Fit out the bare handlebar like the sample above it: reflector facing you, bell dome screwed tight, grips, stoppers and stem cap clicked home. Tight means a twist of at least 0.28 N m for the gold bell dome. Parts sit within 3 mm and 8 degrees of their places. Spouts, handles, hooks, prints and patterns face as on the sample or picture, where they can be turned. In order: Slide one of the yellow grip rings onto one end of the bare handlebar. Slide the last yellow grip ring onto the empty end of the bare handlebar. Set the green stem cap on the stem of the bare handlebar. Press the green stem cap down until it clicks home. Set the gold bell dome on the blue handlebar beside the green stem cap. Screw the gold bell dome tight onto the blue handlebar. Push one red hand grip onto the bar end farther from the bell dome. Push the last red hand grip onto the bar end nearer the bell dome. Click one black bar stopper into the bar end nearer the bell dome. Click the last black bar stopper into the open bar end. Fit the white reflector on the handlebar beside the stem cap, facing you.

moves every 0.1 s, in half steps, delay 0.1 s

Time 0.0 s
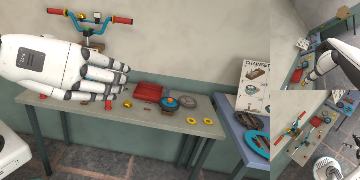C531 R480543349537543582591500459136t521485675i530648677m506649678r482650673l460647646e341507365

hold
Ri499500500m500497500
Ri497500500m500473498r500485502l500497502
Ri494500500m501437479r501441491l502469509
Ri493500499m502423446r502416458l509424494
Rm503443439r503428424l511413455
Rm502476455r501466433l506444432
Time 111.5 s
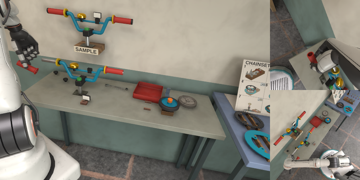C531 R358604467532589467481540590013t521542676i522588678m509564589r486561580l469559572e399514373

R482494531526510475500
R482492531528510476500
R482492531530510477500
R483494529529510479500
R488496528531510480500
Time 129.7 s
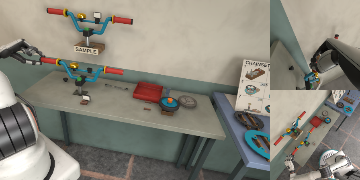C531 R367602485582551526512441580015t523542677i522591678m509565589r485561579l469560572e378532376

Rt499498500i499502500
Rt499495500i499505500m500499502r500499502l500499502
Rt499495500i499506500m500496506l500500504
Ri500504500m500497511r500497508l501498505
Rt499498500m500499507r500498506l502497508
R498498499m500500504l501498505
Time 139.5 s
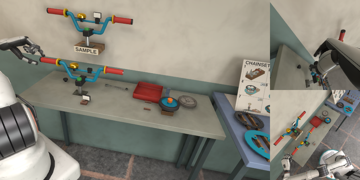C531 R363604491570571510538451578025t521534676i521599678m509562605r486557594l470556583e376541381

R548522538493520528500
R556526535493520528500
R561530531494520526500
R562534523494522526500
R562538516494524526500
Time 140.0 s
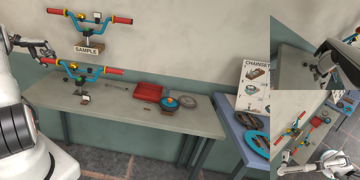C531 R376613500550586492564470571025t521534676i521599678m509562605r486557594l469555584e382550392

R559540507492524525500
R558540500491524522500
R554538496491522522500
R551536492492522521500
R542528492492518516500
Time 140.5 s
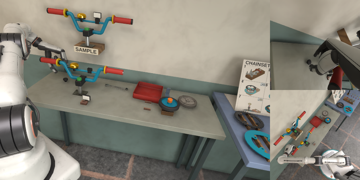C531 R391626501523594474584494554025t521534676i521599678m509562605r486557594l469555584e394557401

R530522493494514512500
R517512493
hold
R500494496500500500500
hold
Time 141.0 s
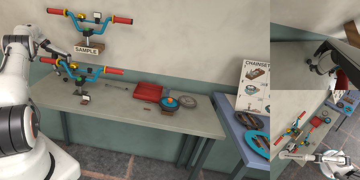C531 R395629500516594470588500548025t521534676i521599678m509562605r486557594l469555584e397558403

hold
R503516495
R505532491501500498500t501502500i500497500
R505542489t501505500i500494500
R503536490
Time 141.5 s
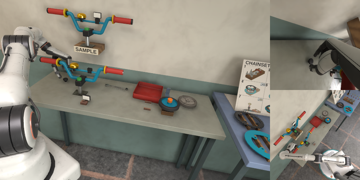C531 R396634499517594470588500548024t521535676i521598678m509562605r486557594l469555584e397558403

R501520494t500504500i500494500
R502504496t500503500i500494500
Rt499503500i500494500
Rt499503500i500494500
Rt500502500i500496499
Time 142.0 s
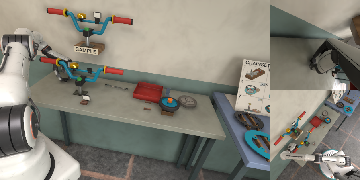C531 R396638498517594470588500548015t521540677i522590679m509562605r486557594l469555584e397557403

Rt501509498i501490497m500500497r500501497l501500498
Rt502516495i503484494m500499495r500500496l501501496
Rt502519494i503482494r500500496
R499494497t502520494i503482494m500500495r500500496l501501496
R501474498499498502500t502519495m500500495r500500496l501501497
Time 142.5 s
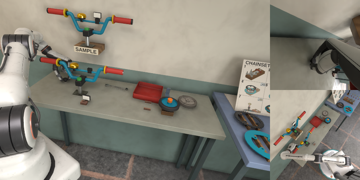C531 R396638498517594470588500548012t521541676i522587678m509562600r486557589l470556580e397557403

R500450500499494506500r500500496l501501497
R500428504500488509500m500500496r500501496l500501497
R496416507501486512500m500500496r499501496l500501497
R494412504502488514500
R493412496503490515500m500500496r499501496l500501497
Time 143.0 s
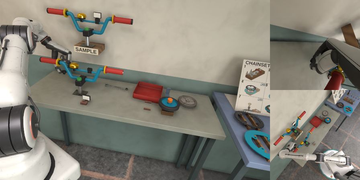C531 R395622500512595471583506556012t521541676i522587678m509562594r486558584l470558576e400549401

R494416490504494513500
R494414486502496514500m500501497r500502498l500501497
R497418479501498516500
R501424471500500518500m500502498r500502499
R506428461496504521500
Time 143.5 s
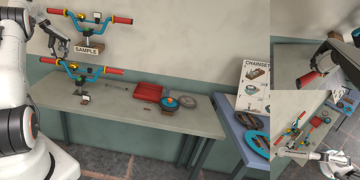C531 R393598496498596473578518559013t521541676i522587678m509563590r486560580l469559572e406530392

R514436455492506521500
R518448451489506521500
R522458448486508522500
R528464449486508524500
R531470453486510524500
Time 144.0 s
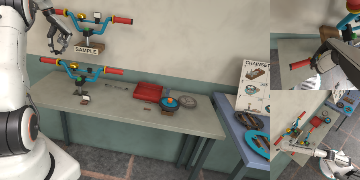C531 R396585484479592466577537553014t521541676i522587678m509564589r486560580l469559572e413520385

R537476454486510524500
R540480455486510524500
R551482456484510528500
R561484459485508530500
R576488465490506533500
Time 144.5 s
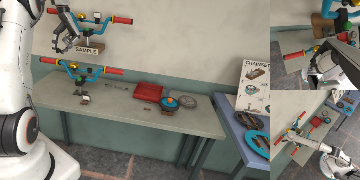C531 R406579473455579458569561540013t521541676i522587678m509564589r486560580l469559572e423513379

R586492472494502535500
R598496480500500536500
R604500485504498536500
R608502490511498535500t503520495r499501499
R608508494515498532500
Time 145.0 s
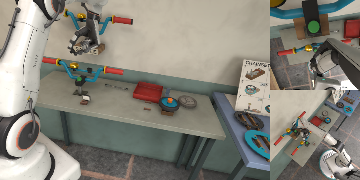C531 R429577467431559457545581539013t521541676i522587678m509564589r486560580l469559572e439511376

R607512496520498528500
R607514496525498526500
R606514493528500523500
R606516493529500522500
R603518492531500518500
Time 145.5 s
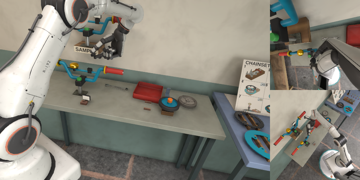C531 R458580467418547466522579557013t522541676i522587678m509564589r485561579l469560572e456515375

R600520492533502514500
R595520490534504513500
R591520488535504511500
R584522489534504508500
R577522490533506506500
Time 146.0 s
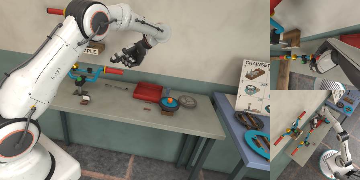C531 R484585467412544481513560579013t522541676i522587678m509564589r485561579l469560572e471521373

R564524488529506504500
R558524487529506504500
R549526491527506505500
R543530490525506504500
R533530492523504503500
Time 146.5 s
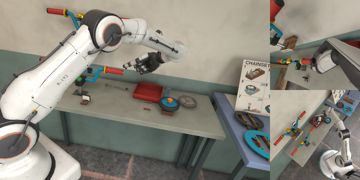C531 R501592465410543497514536592013t522541676i522587678m509564589r485561579l469560572e481526369

R523526494521504504500
R516528495519504503500
R512528495520504505500
R499524497521502506500
R490518502521502506500
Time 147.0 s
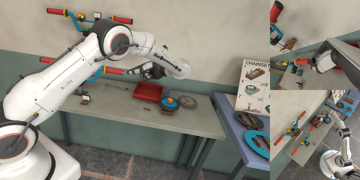C531 R507600465408538508516518597013t522541676i522587678m509564589r485561579l469560572e487531368

R483510503513502505500
R481504502505500503500
R484498501
hold
hold
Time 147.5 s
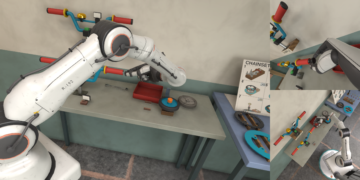C531 R503602466407535511516510598013t522541676i522587678m509564589r485561579l469560572e488532369

hold
hold
hold
R496498498502500501500
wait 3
R494500499
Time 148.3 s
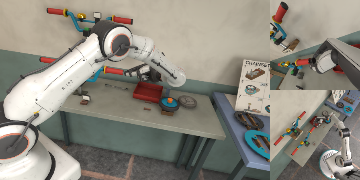C531 R503602466407535511516510598013t522541676i522587678m509564589r485561579l469560572e488532369

R487500500
R484500501
R488498501
R487498500
R485498499
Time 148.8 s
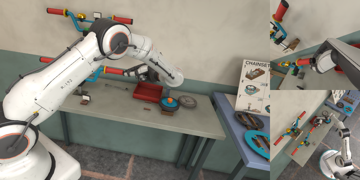C531 R500602466407534512516510598013t522541676i522588678m509564589r485561579l469560572e486531369

R489498499
hold
hold
R491498500t501522494i503479494
R484498501t502524493i504477493
Rt502525493i504476492
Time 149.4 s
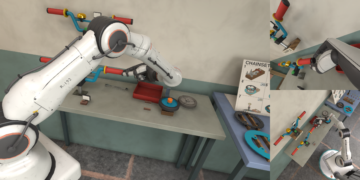C531 R497602466407535511516510598013t522542676i522588678m509564589r485561579l469560572e485529369

R496498498t502518495i503481494
R498498499t500506498i500493498
Rt500499500i499500500
Rt500499500i500501500
Rt500498500i500502500
Rt500498500i500502500
Rt500494500i500507500m500499502r500499502l500499502
Rt500494500i500508499m500500503
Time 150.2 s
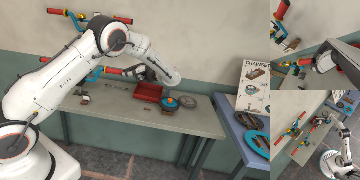C531 R497602467407535511516510598017t522539676i522591679m509564589r485561579l469560572e485529369

Rt500497500i500505499m500498510r500497509l501497507
Ri500502500m500499508r500498506l501498504
R501498498m499500509l501498508
R512496495m499500503r500500503l501499506
R522496491m500500503l501499506
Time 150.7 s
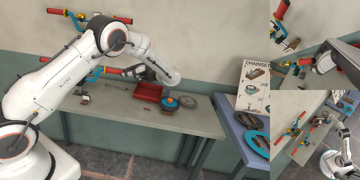C531 R497602467407535511516510598024t522535676i522599678m509563600r485558587l469556580e485530369

R524498492m500500503r500500503
R516500495r500500503
R506498496m500500503r500500503
Rm500500503r500500503
hold
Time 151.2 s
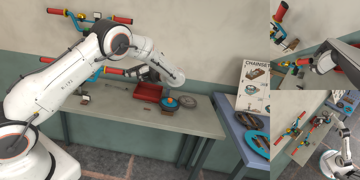C531 R502602465407535511516510598024t522535676i522599678m509562603r486558592l469555584e487531368

Rt500504501i500494500
R501498498
Rt500504500i500494499
Rt500506500i500494500
Rt500506500i500495500
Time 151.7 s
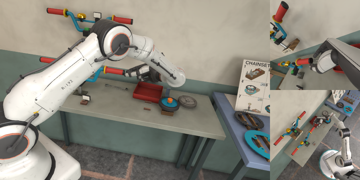C531 R502602465407535511516510598017t522539677i522592678m509562605r486558593l470555584e487532368

Ri500496500
Rt499505500i500494500
Rt499505500i500494500
Rt499506500
Rt500506500i501494500
